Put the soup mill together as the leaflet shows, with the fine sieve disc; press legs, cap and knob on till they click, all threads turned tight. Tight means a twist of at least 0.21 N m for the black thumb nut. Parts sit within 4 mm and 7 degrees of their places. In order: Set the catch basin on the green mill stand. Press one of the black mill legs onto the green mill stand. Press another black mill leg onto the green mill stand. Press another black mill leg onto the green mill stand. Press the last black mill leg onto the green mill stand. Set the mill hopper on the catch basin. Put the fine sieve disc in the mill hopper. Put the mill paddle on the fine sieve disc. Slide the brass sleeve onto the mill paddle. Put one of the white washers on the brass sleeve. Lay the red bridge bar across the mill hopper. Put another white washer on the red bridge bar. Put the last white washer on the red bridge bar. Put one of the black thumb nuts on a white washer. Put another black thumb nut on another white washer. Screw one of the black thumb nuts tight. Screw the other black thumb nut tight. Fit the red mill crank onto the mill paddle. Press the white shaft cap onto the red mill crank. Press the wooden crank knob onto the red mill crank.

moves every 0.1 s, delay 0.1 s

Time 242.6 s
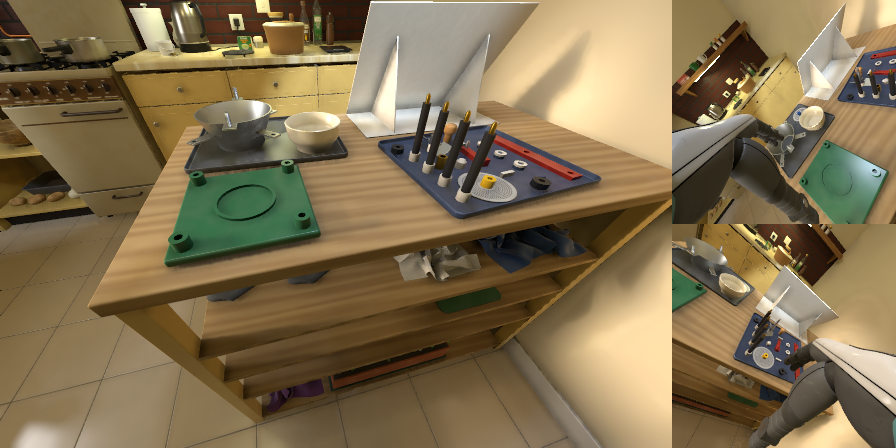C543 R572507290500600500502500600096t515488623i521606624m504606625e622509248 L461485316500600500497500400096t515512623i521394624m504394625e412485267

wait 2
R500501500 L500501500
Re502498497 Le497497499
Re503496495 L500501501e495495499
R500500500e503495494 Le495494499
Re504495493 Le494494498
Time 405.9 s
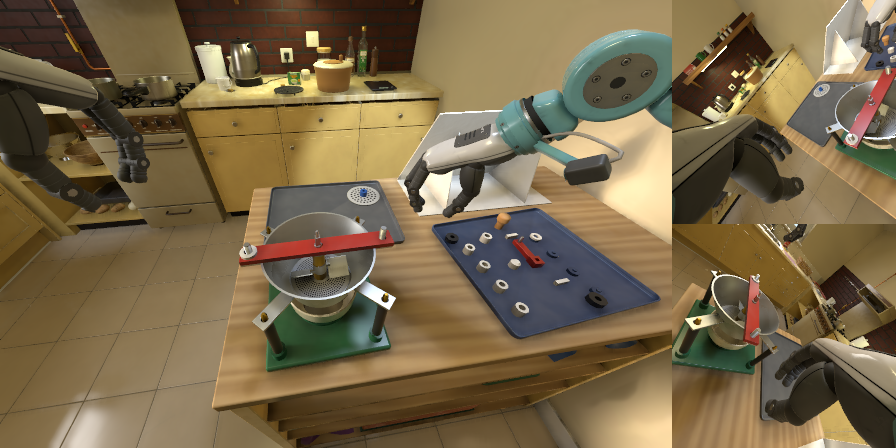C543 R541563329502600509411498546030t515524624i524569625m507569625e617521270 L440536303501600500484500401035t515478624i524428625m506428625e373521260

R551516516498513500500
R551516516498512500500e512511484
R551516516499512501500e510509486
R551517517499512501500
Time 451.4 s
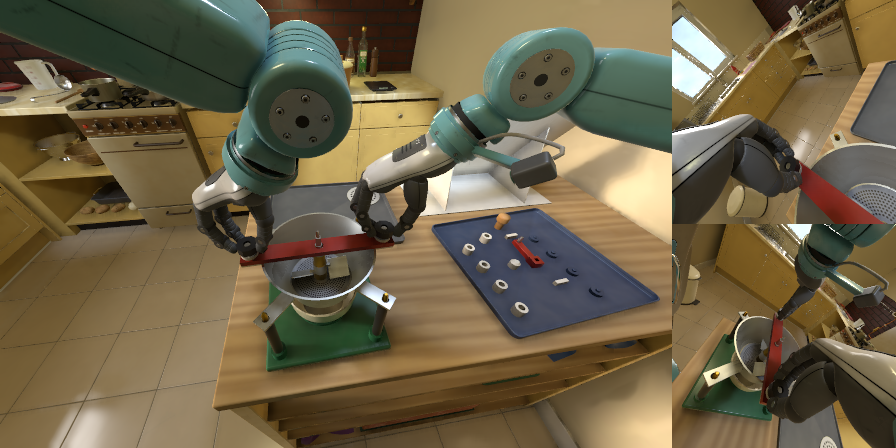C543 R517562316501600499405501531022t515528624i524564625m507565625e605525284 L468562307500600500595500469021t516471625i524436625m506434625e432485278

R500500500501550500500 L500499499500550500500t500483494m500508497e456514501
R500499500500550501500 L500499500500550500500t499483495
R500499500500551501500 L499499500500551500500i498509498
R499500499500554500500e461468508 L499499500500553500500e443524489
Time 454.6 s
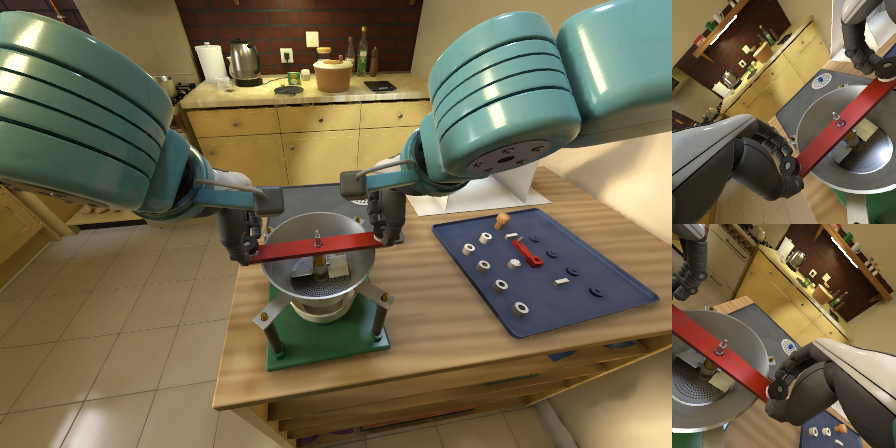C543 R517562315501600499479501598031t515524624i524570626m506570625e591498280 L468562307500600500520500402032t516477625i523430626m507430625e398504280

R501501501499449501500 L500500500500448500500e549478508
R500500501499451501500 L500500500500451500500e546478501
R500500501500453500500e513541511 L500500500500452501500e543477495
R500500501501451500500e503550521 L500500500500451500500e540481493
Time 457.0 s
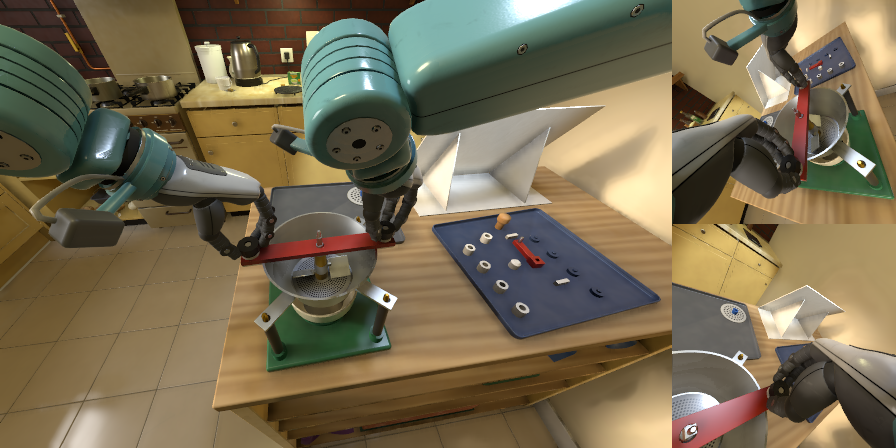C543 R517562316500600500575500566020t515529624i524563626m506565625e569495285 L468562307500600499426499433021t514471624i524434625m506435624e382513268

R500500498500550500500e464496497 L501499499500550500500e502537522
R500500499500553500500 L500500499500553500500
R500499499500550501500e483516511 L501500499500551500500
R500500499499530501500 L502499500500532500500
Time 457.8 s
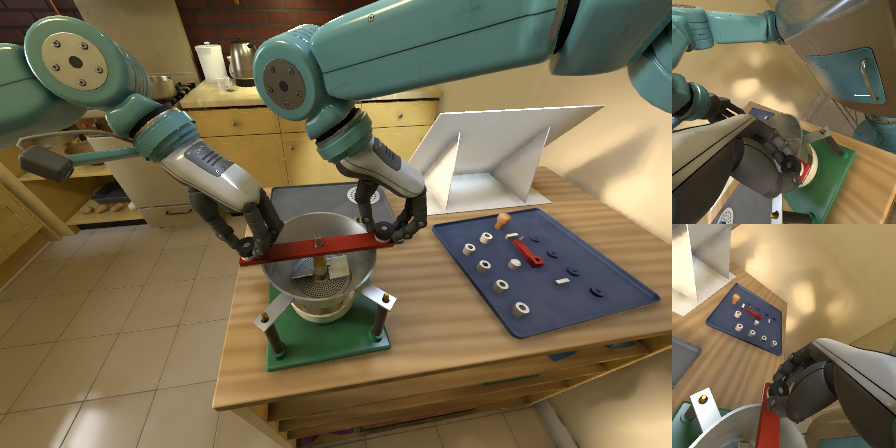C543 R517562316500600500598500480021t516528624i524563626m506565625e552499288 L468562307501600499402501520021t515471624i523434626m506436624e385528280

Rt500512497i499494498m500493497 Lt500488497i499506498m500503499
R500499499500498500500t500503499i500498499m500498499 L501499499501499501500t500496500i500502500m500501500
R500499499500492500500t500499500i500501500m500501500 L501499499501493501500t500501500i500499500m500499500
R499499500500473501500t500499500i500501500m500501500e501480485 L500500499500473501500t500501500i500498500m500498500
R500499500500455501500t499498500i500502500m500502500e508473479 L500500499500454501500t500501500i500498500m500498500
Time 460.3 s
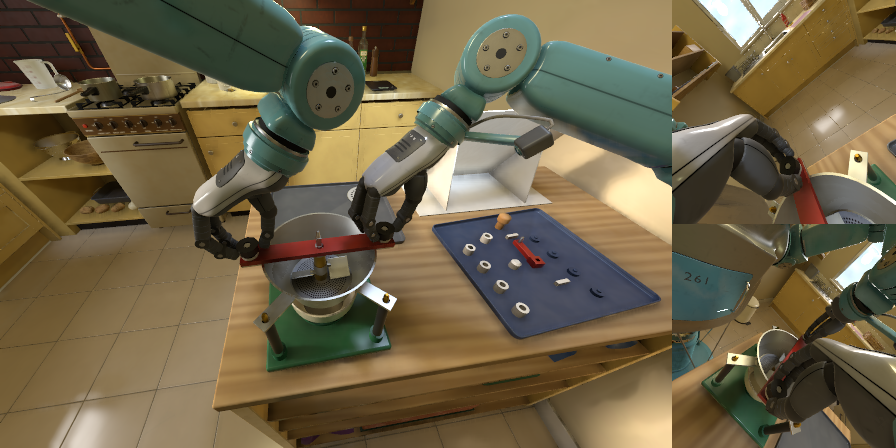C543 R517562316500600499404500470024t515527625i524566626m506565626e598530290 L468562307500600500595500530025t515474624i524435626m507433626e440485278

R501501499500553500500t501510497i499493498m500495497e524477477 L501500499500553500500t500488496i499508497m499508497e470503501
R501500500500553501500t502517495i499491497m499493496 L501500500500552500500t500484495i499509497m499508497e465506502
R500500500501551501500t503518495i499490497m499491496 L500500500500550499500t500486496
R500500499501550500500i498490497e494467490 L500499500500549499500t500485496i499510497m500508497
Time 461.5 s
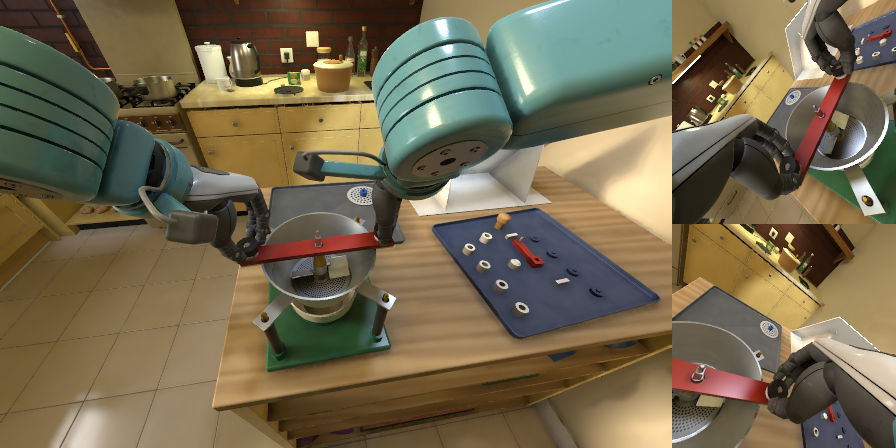C543 R517562316499600499536501593021t513528624i524564625m506563625e579498284 L468562307500600499464499407022t515472624i524436625m506435625e387506270

R500499500500549499500 L500500501500548499500
R500499500500549499500t508517495 L500499501500549500500e493532510
R500500500500549499500e463498499 L500499500501550500500e501536521
R500499500500552500500 L500500500500553500500t499489497i499506498m500504499
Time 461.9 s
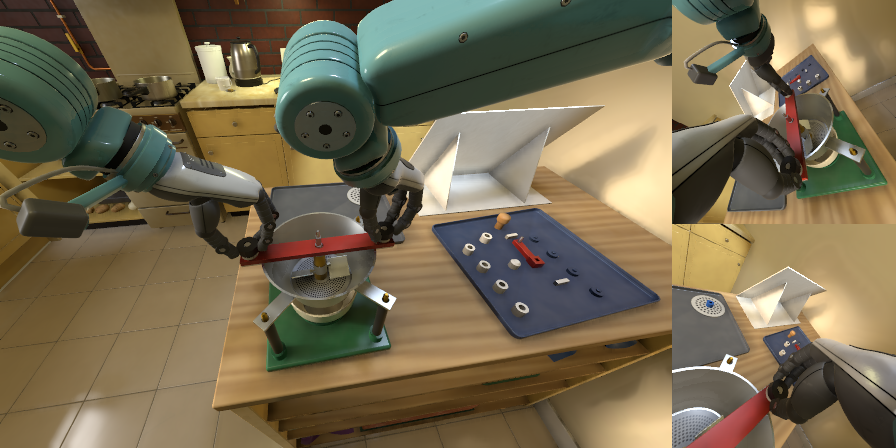C543 R517562316500600500589501546020t510529624i524563625m506564625e562495286 L468562307500600499411500454022t516473624i524436625m506436625e380519270

R499499500501552500500t511517495e480513508 L500500499500552500500t498487496i499507498
R500500501500534500500t514518495m500490496 L501499499500535500500t498486496i498509498m500504499
R500500499 Lt497485496i498511497
Ri498494498m500487495 L500499497501503500500t495485496
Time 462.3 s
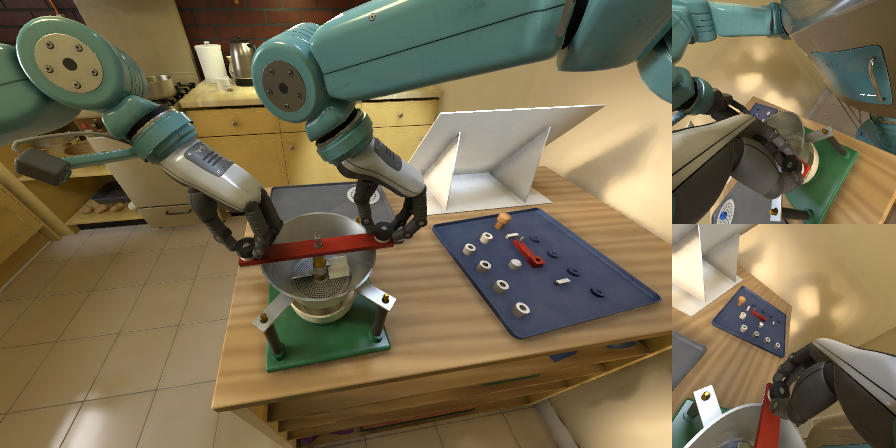C543 R517562316500600500598500482020t511529623i524561625m506566626e552498287 L468562307500600499402500518021t519472624i524434626m506438624e385527279

R500500498500501500500
Rt513517495 Lt494485496
hold
Rt510513497i498495498m499490496 Lt495489497i499509498m501502499
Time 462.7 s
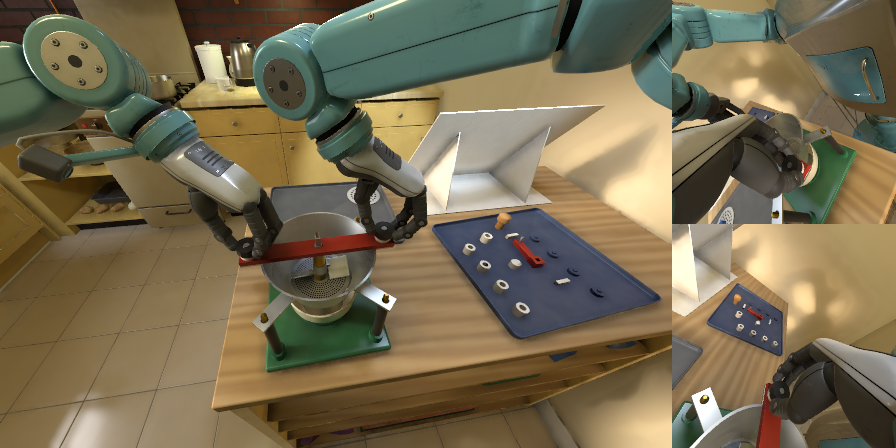C543 R517562316500600500598500480020t511529624i525561625m507566626e552498287 L468562307500600500402500520020t519472624i524435626m505438625e385528280

R499500498500499500500t503504499i499498499m500497499 L500500499500499500500t498496499i500503499m500501499
R499500498500494500500t499500500i500501500m500501500 L500500498500494500500t500501500i500499500m500499500
R500500498500476501500t500499500i500501500m500501500e505487491 L500500498500476501500t500501500i500499500
R500499498500456501500t500498500i500502500m500501500 L500500498500456501500t500502500i500498500m500498500
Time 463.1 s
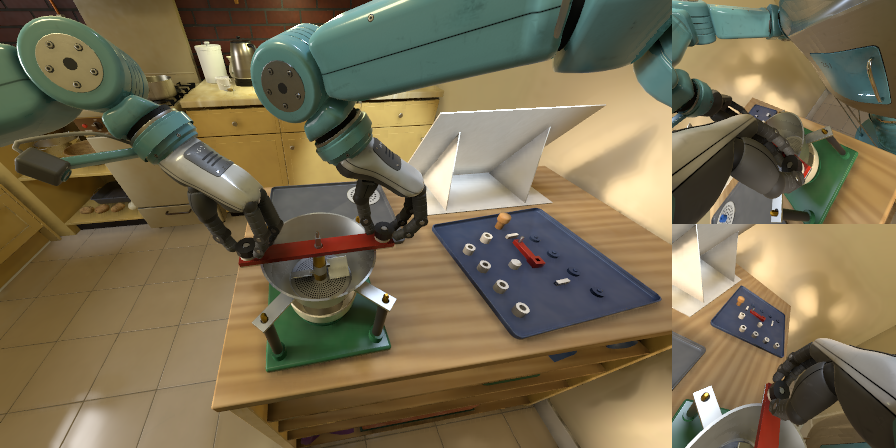C543 R517562316500600500599500488023t510527624i525563625m507568626e552498287 L468562307500600499401500512023t520473624i524433626m505437625e384528279

R500499498500448500500t500498500i500502500m500502500 L500499498501448500500t500502500i500497500m500497500
R500500499500449500500t499497500i500503500m500503500e529491493 L501500499501449500500t500502500m500497500
R500500500500450500500i500502500e535498496 L501500501500451500500t500501500
R500500500500451500500t500499500 L500500500500451499500
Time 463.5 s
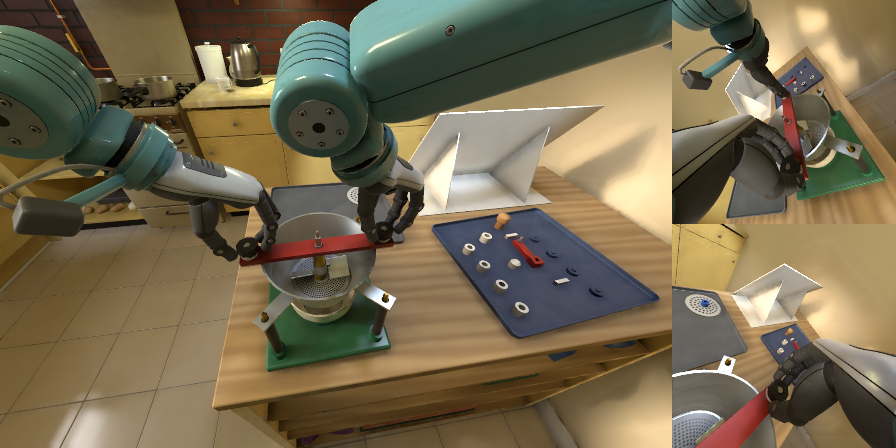C543 R517562316500600500582500558029t511524624i525566625m507570626e561493284 L468562307499600500418499443029t519476624i524431626m505433625e380522272

R501500500500461500500 L500499500501459499500t499500500m500498500
R501499500500480500500t502500500i499502500 L501499501501478499500t497500500m501498500
R499500500500494500500t503500500m500499499
Rt503500500i499502500 L499500500t497500500m501499500
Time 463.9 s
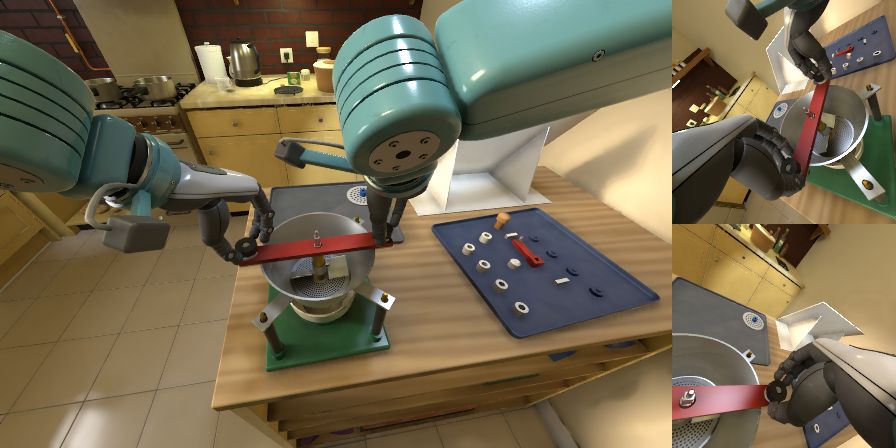C543 R517562315500600500548500588031t512524624i525568625m507571626e574494283 L468562307500600501452501412030t518476624i524430626m506431625e383515273

Rt503504500i499495500m500494499 Li499507499m500504500
Ri500495500m500495500
R501500500i500495500m500495500 L500500500i500506500m500504500
Rt500498500i500499500m500495500 Li500504500m500504500
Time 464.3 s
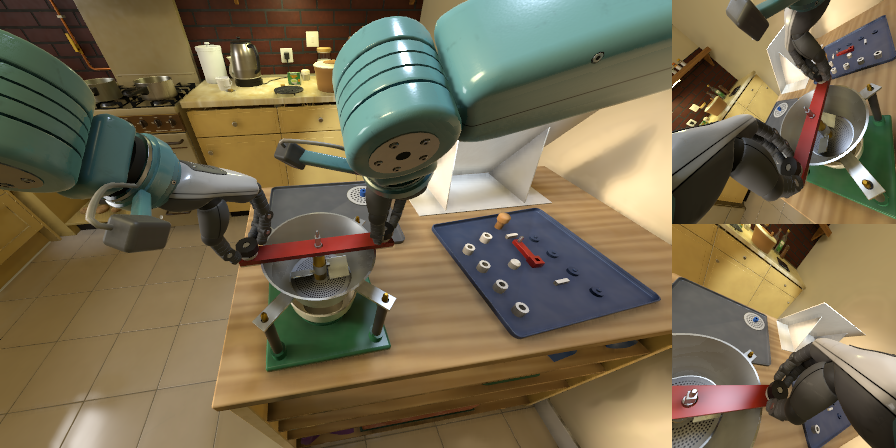C543 R517562315500600500548500588025t515526624i524565625m507566625e574494283 L468562307500600500452501412026t515476624i524436625m506435625e384515273

Rt501505499i499497499m500498499 Li500499500m500504500
Rt501514497i499494498m499496498 Lt500499500i500501500m500499500
Rt501515496m499496497 Lt500492499i499505499m500502499
Rt501513497 Lt501486497i499508498m500505498
Rt501513497i499493498m500494498 Lt501486497i499508498m500507498
Rt501513497 Lt501486496i499509497m500507497
Rm500493498 Lt501486496
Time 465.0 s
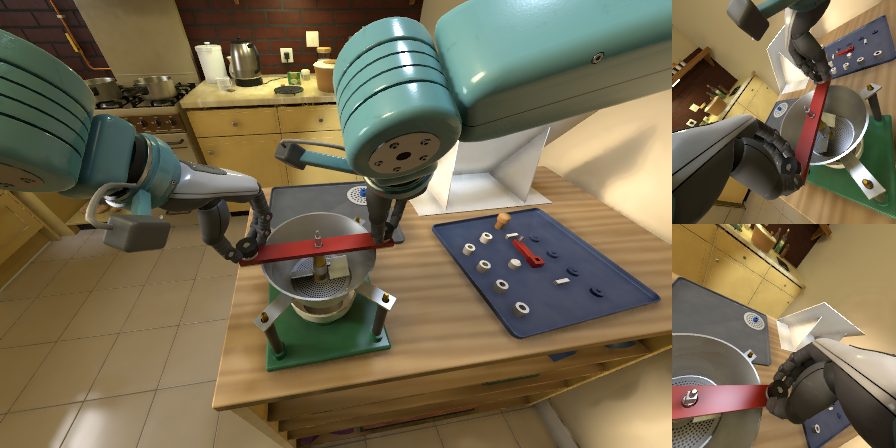C543 R517562315500600500548500588022t515527624i524563625m506564625e574494283 L468562307500600500452500412022t516474624i524438625m507437625e384515273

Rt501514496 Lt501485496i498509497
Rt501515496
R500500500500509500500i499493498 L500500499500509500500t501484496m499507498
R500500500500527500500t501516496i499492498 L500500499499527501500i499510498
R500500500500533500500t501517495m500492497 L500500500499533500500t501483495i499511497m500508497e488514493
R500500499500520500500t504518495i498492498m499491497 L500500500500520499500t499482495i498513496m500508497
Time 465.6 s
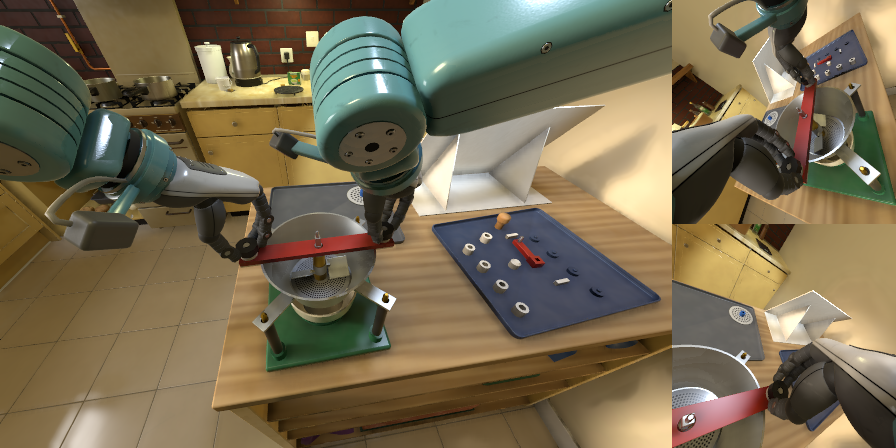C543 R517562316500600500567500574021t511528624i524562625m507565625e570494283 L468562307500600500433499426021t518473624i524436626m506438625e382518272

Rt508518495m499490496 Lt496481494
Rm499489496
Rt509518495 Lt494481494
R501500499500507500500 L501500498500508500500
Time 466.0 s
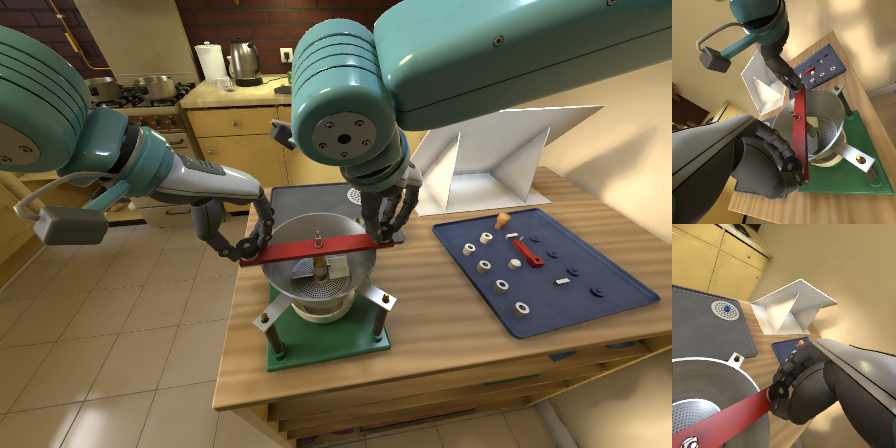C543 R517562316499600500575500566021t510528623i524562625m507566625e566494284 L468562307500600500426500433020t520473624i524436626m505439625e380520271

R501500499500523500500t510518495e482499501 L501500498500524501500
R501500499499536500500 L500500499500536501500t493482494m501506497
R501500499499540500500e473501501 L500500499500541500500
R501500498500533499500t513518495e476497496 L501500498499534500500
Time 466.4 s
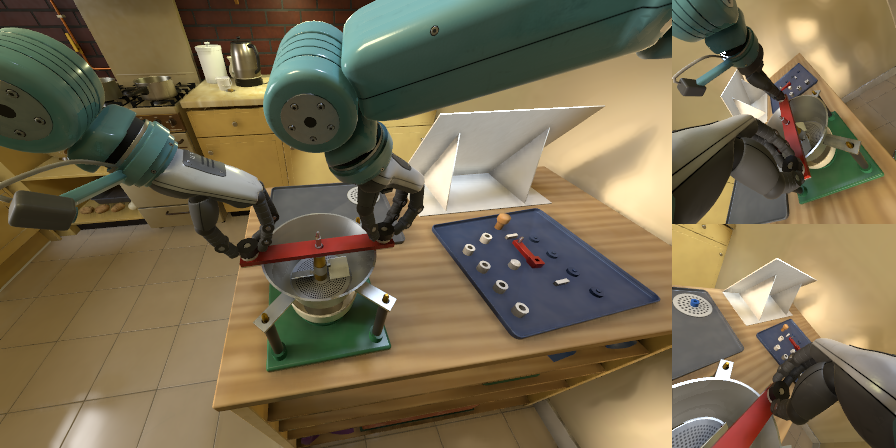C543 R517562316499600500593501536020t508529623i525562625m507565625e560494285 L468562307500600500407500464020t520472624i524435626m505439624e380523272

R500499499501518500500 L501500497499519500500t492483495i498515495m501505498
L501500497
Rt516518495i498491497 L501500497500502500500t489483494
R499500500500501500500
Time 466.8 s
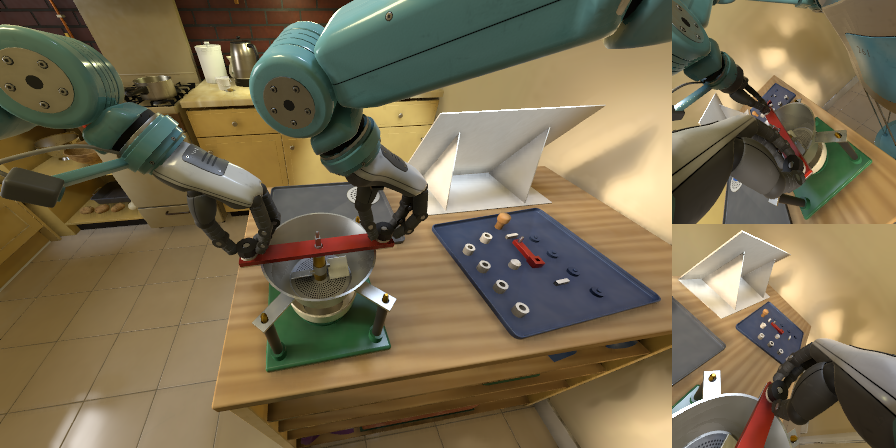C543 R517562315500600500599500514020t508529623i524562625m507564625e554493284 L468562308500600500401500486020t521473624i524436626m505440624e381525275

Rt517519495 Lt488482494m501503498
hold
Rt510510498i498495498m499495498
R499500501500499500500t501501500i500499500m500499500
R500500500500491500500t500499500i500501500m500501500
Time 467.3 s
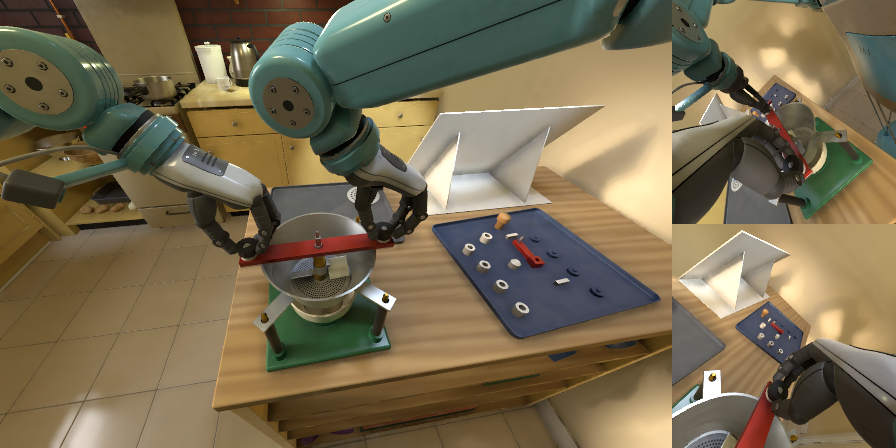C543 R517562315500600500599500514020t507529623i524563625m507565625e554494284 L468562308500600501401500485020t520473624i524436626m505440624e381526275

R500500500500476500500t501498500i500501500m500501500
R500500500500464501500t502498500i500502500m500502500e521492494
R500499499500459501500t501497500i500503500m500503500
R500499499500458500500t500497500i500503500m500503500
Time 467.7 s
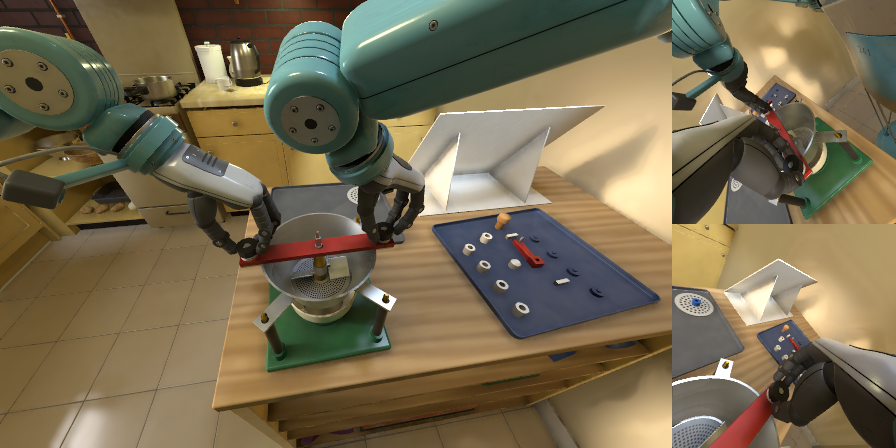C543 R517562316499600500586501551025t508526623i525565626m507567625e559492282 L468562308500600500401500485020t520473624i524436626m505440624e381526274

R500500499500459500500
R500500499500467500500t503499501i500503500
R501499499500483500500t505500501
R500499499500495500500t505500501i499502500
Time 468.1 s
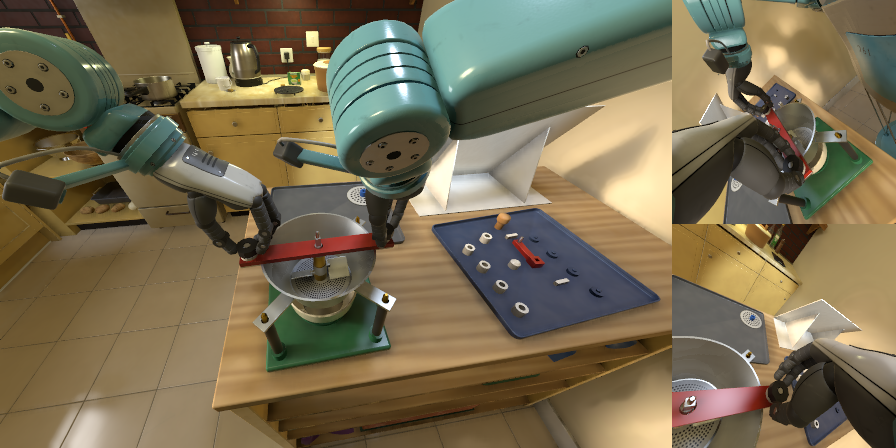C543 R517562316500600500549500587031t509524624i525568625m507570625e572492281 L468562308500600500401500485020t520473624i524436626m505440624e381526274

Rt504500500
Rt503506500i499494500m500495500
Ri500495500
Rt501500500i500494500m500495500
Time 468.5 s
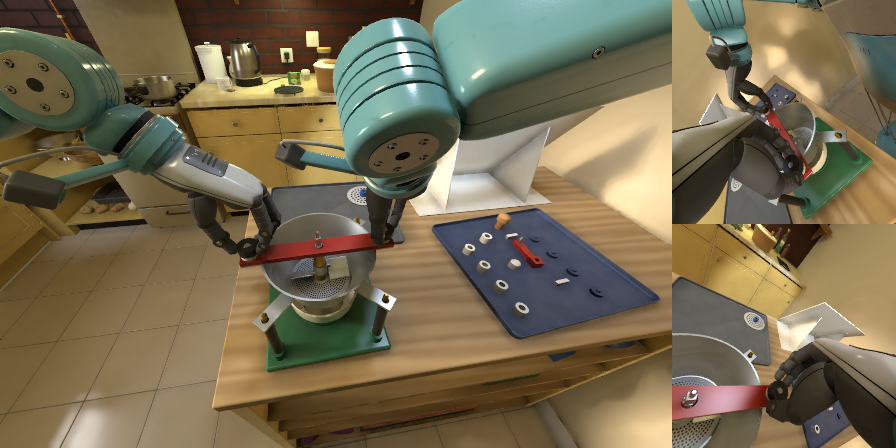C543 R517562315500600500548500588027t514525624i524567626m507567625e574492281 L468562308500600500401500485020t520473624i524436626m505440624e381526275

Rt501499500i500494500
Rt501502500i500499500m500499500
Rt502512497i499497498m500496498
Rt502519495i499494497m499493497
Rt502519495i499492498m499492497
Rt501517495
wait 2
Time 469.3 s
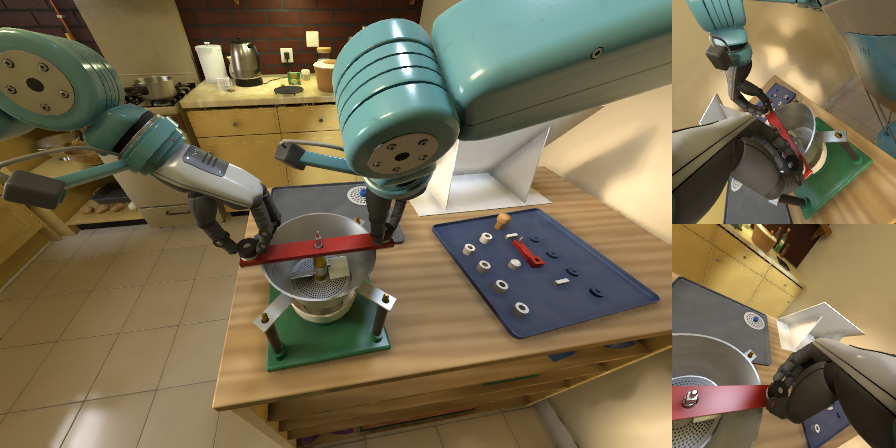C543 R517562315500600500548500588021t515527624i524563626m506564625e573492281 L468562308500600500401500485020t520473624i524436626m505440624e381526275

R501500500500519500500e482496500
R501500500500535500500
R500500499500528500500t502518495i498493497m500492497
R501500499500511500500t506520494i498493497m500489495
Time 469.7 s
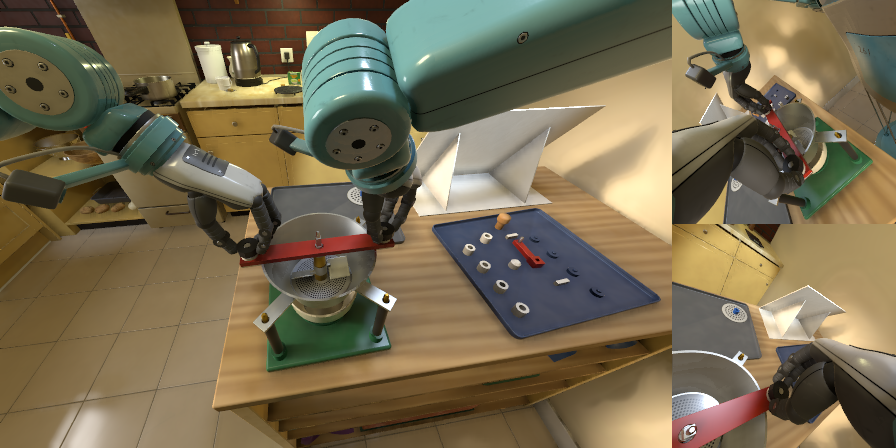C543 R517562316500600500572500570021t510528624i524561625m506565626e567491281 L468562307500600500401501485020t519473624i524435626m505440624e381526274

Rt509522494i498493497m499487495
Rt510523493i498492497
R501499498500503500500
R501499498500517500500t511523493m499487495
R502500498500532500500
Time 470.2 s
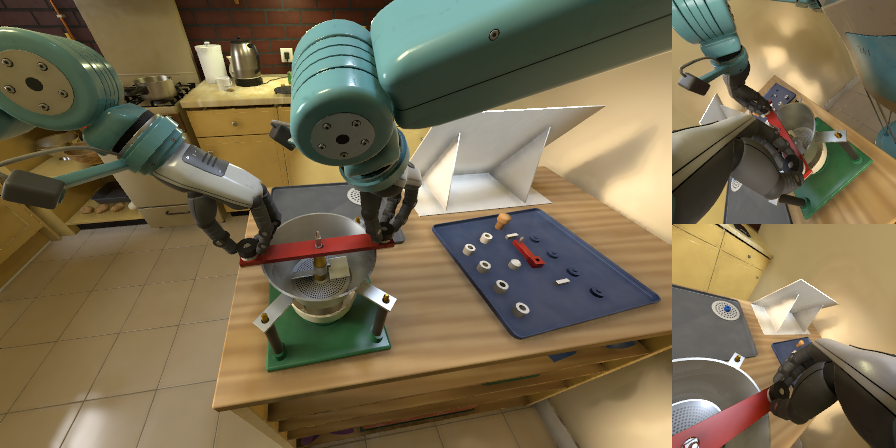C543 R516562316499600500576500565020t509528624i524561625m507565625e564491282 L468562307500600500401500485020t519473624i524436626m505440624e381526274

R502500498500539500500e474504503
R501500497500538500500
R501499497499525500500t513523493i498493498m499485494
hold
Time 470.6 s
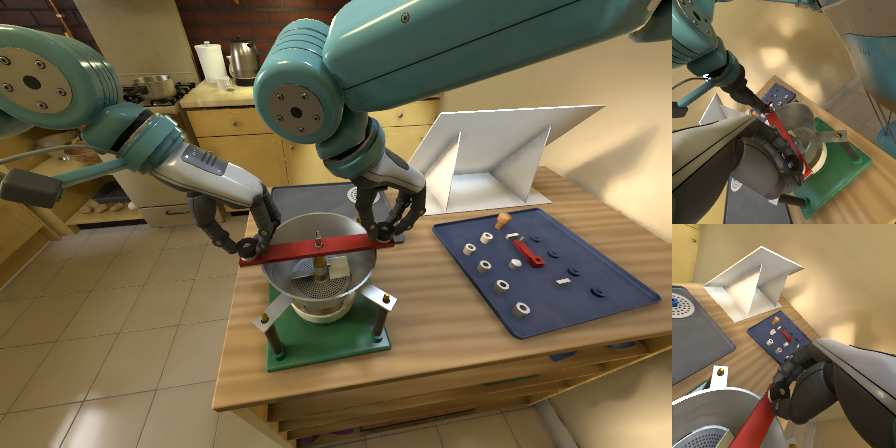C543 R516562316499600501598500522019t507529623i524560624m507567626e555493283 L468562307500600500401500485020t519473624i524436626m505440624e381525274

R501499496500503500500t517522493
hold
Rt519522493m498484493
Rt515517495i498495498m498487495 Lt493487496i499511496m501502499
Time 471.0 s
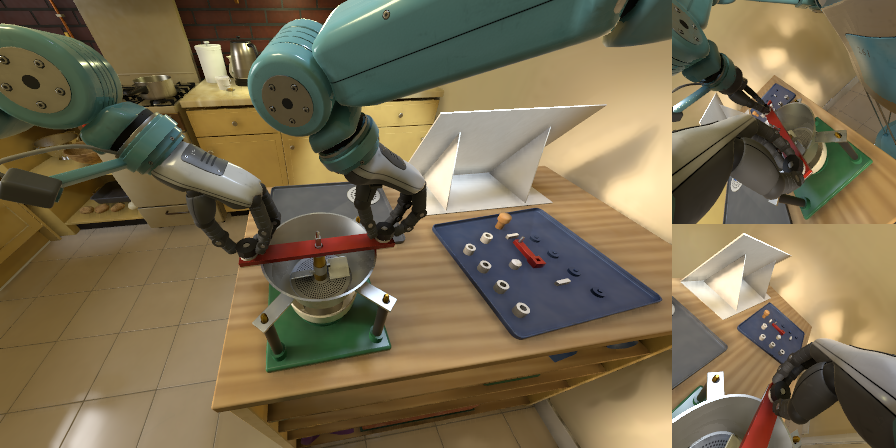C543 R516562316500600501599500514019t507529623i525560625m507567626e554493283 L468562307500600500401500485020t519473624i524436626m505440624e381525274

Rt505506499i499498499m500496498 Lt497495499i500504499m500501500
Rt499500500i500501500m501500500 Lt500501500i500499500m500499500
Rt500499500i500501500m501501500 Li499498500m500498500
Rt501498500i499502500m500501500 Lt499502500i499498500m500497500
Rt501497500i499503500m500502500 Lt499502500i500498500m500497500
R501500497t502494500i500508500m500505499 Lt498505500i500494500m500492501
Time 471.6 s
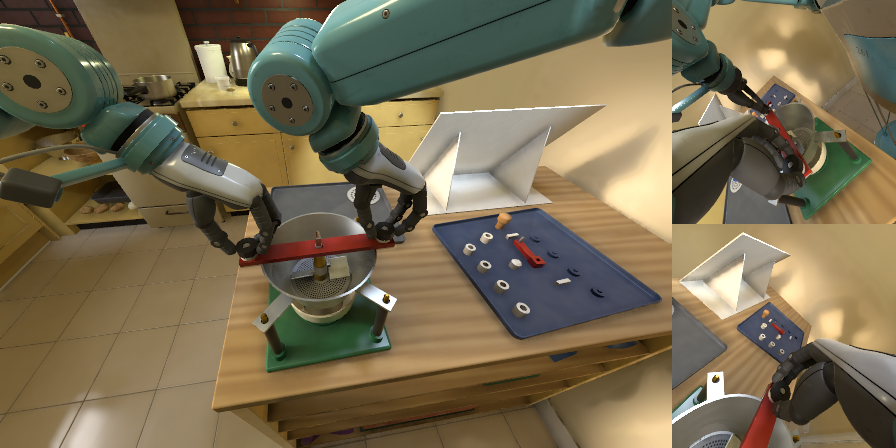C543 R516562316499600501599500513023t506528623i526562625m508569626e554493283 L468562307500600500401500486024t520475624i524433626m505438624e381525274

Rt505495501i499508500m499503500 Lt497505500m501491501
Rt506497501i499508501m499501500 L499500500t497503500i499497499
Rt506499501i499503501m499499500 Lt497499500m501497500
R501498500t505503500i499498500m499496499 L500498500t498499500m501499500
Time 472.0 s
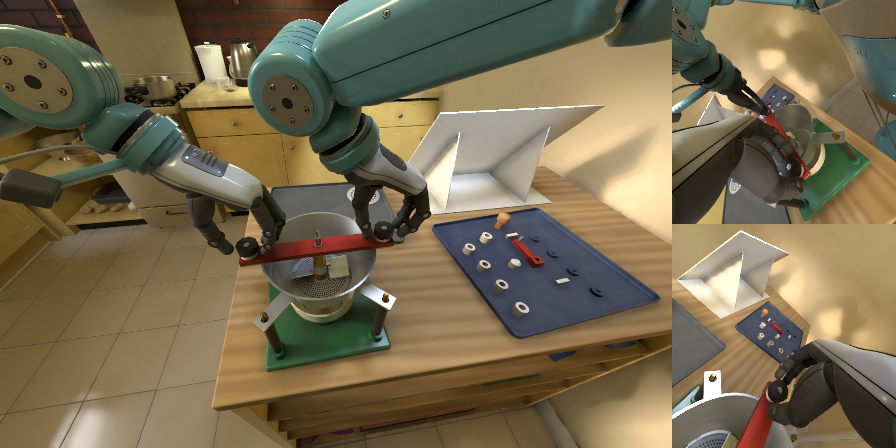C543 R517562315499600501599500513035t510522624i524571625m507573626e554493284 L468562307500600500401500487036t517480624i524428626m506429625e381526275

R502488500t503507499 L500491500500499500500
R507479502t501502500 L499484500500497500500
R524481505t501506499i500497499m500497499 L496483499500491500500
R542490508t500498500i500501500m500501500 L493485499500485500500
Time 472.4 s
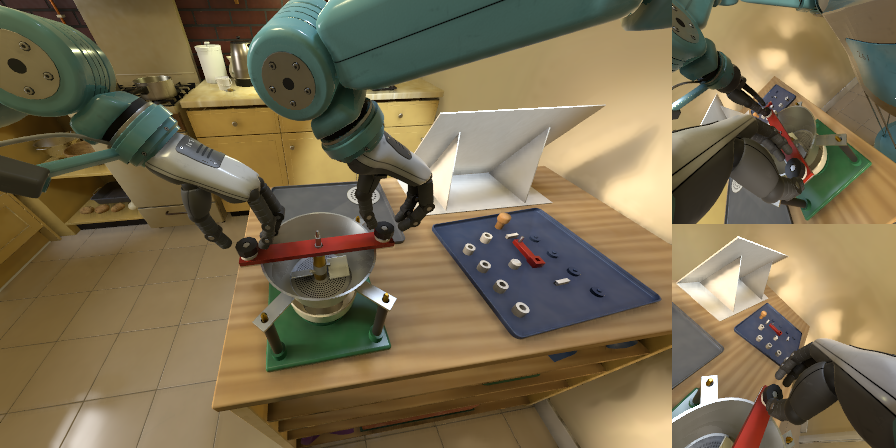C543 R518557316499600501599501513028t515526624i524569625m506569625e555492282 L468558307500600500401500485035t515479624i524428625m507428625e381524274

R552502510499501500500i500500501m500501500 L491487499500482500500
R554511511t500497501i500501501m500501501e541502496 L489489499500482500500e492492484
R552516511 L488490499500482500500
R551518510 L487490498500482500500
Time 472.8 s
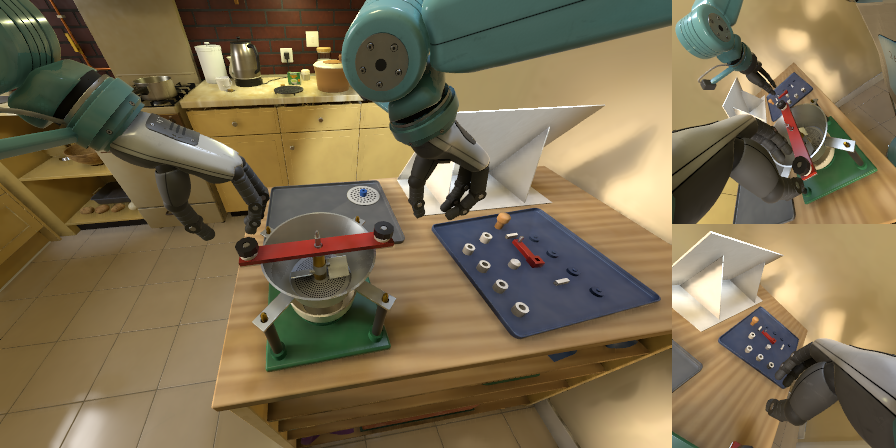C543 R538557320499600500599501512029t515525624i524569626m506569625e572491281 L464553306500600500408500462035t515479624i524428625m507428625e378522269

R550522510500501499500 L487490498500482500500
R549523510 L487490499500482500500
R549524510 L488490499500482500500
R549524510e531514492 L488491498500482500500
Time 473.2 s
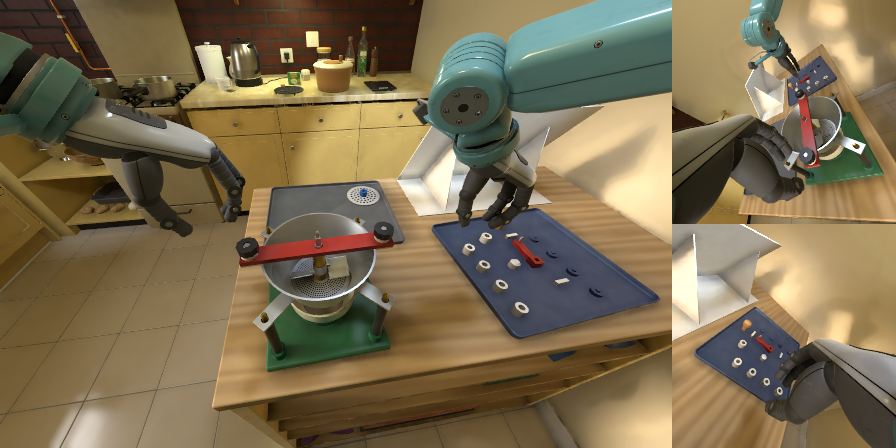C543 R559566325499600499599501511030t515525625i524569626m506569625e588497279 L459549306501600500421501438035t515479624i524428625m507428625e375520263

R548525509e532520493 L487491498500482501500
R547526509501501500500e533527494 L486491498499482501500
R547527510e534533494 L487491498499482500500
R547527510e532536493 L488491499500482500500
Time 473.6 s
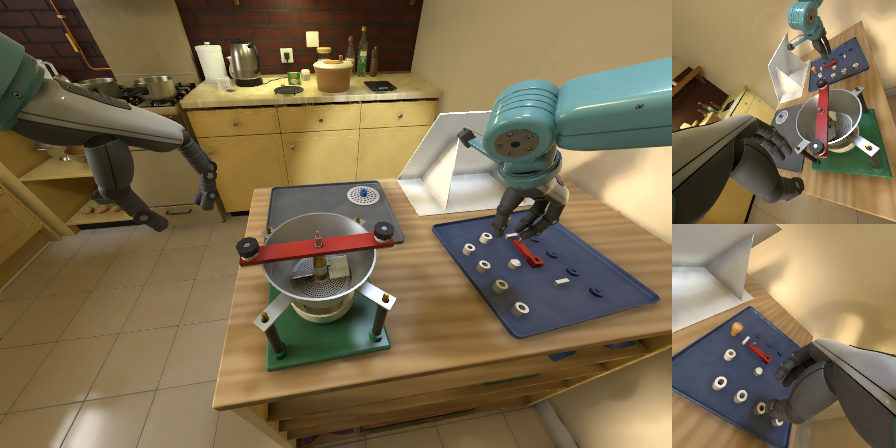C543 R580577329499600500599501511030t515525625i524569626m506569625e603506277 L453544305500600500441500420035t515479624i524428625m507428625e374519260

R547528509500501499500e528534491 L487491499500482500500
R546529509e523532491 L487491498500482500500
R540525508e518528492 L487491498500482501500
R532520506e515523492 L487491498500483501500
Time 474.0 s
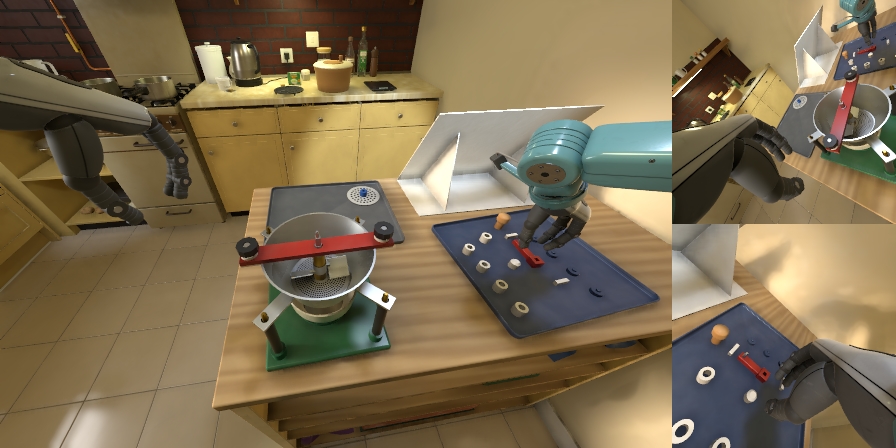C543 R600589333499600499600501510030t515525625i524569626m506569625e615520273 L448541304501600500465500407035t515479624i524428625m507428625e373517257

R520513504e508515495 L485490498500488500500
R509506502 L484489498500493500500
R502501501 L489493498
L496498499500499500500
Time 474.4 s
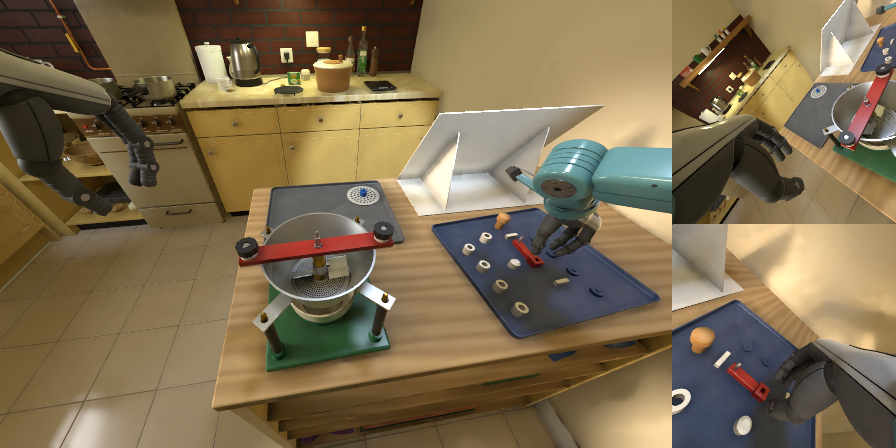C543 R610595335500600500600501510030t515525625i524569626m506569625e618527271 L441536303501600500483500402036t515479624i524428625m507428625e373516254

hold
hold
hold
hold
hold
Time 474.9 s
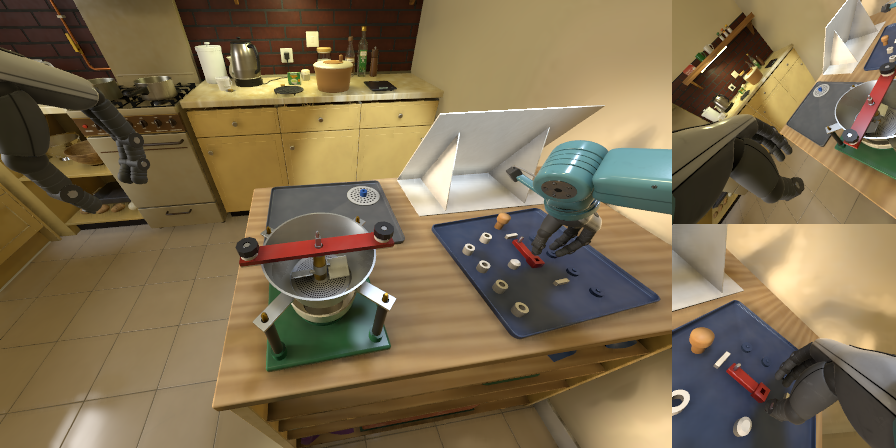C543 R610595335500600500600500510030t515525625i524569626m506569625e619527271 L440536303501600500483500401035t515479624i524428625m507428625e373516254

L500500501
hold
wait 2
R503509504
R506518507
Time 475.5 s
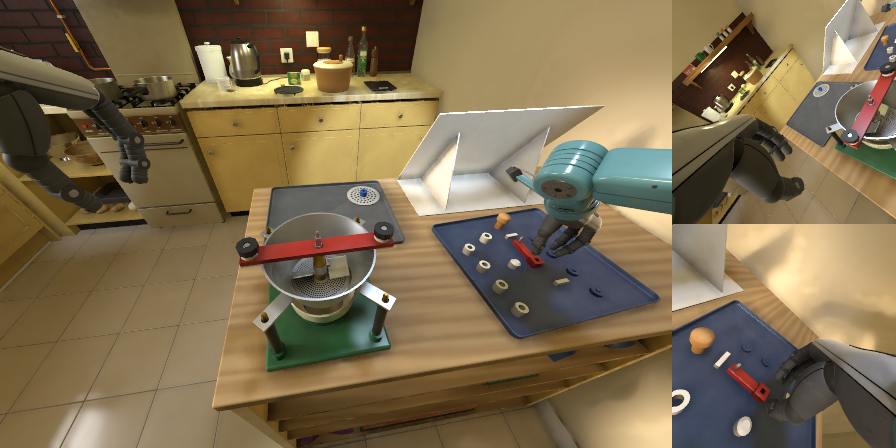C543 R610595335500600500600500510030t515525625i524569626m506569625e619527271 L440536303501600500483500401035t515479624i524428625m507428625e373516254

R505524505
R502524502e500516504
R500517500e501514502
R500508500t500504500i500496500m500497500
